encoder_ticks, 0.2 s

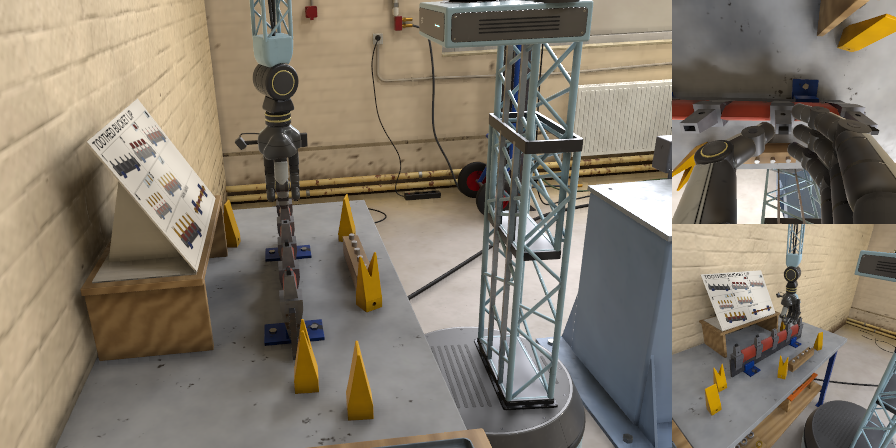R joints -20 59 -3 120 -10 0 115, 540 132 189, 2 -5 -100, 6 -100 5, 25, tips 0 -25 176, 30 18 178, 0 23 179, -30 17 178. Torso joints 830. Camera 425 1503 660, -1 -93 -37, -100 2 -4
1821,2725,2011,3417,1932,2049,3356,25,0,-25,176,30,18,178,0,23,179,-30,17,178,830

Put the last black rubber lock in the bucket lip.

1821,2725,2011,3417,1932,2049,3356,24,0,-24,176,30,21,178,0,22,179,-30,21,179,830
